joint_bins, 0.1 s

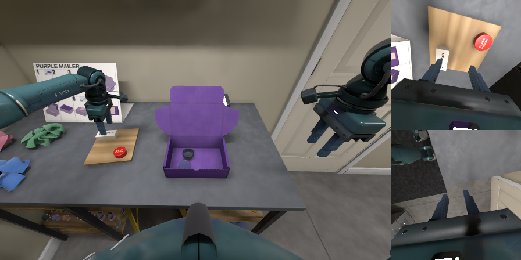R joints 117 72 -105 120 -78 96 -42, 368 -313 232, 0 -1 -100, 100 0 0, 36. L joints 87 44 -92 65 -98 90 -62, 564 380 113, -4 16 -99, -99 -12 2, 64. Torso joints 406. Base. Head 1 43. Camera 112 1 519, 73 1 -68, 2 -100 0

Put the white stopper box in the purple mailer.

128 128 128 128 128 128 128 83 125 119 128 103 128 123 112 148 128 128 128 128 128 128
